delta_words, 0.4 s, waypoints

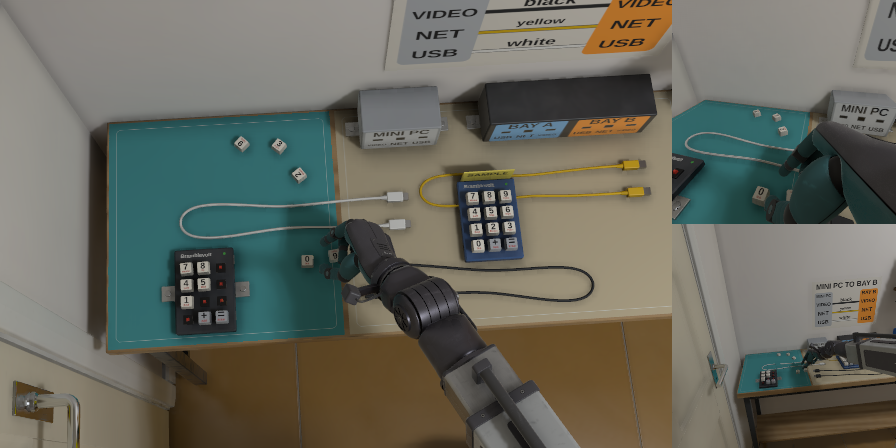R -3 1292 327, -60 80 0, 1 1 100, 10, tips 15 27 122, 15 68 123, 7 36 87, -9 31 78, -18 32 70. Base. Camera 1340, 1 96 28, 100 -1 0

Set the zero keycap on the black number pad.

R left 27 down 32 ccw 1 close 1t500500500i500500500m500500500r500500499l500500500 B500500500
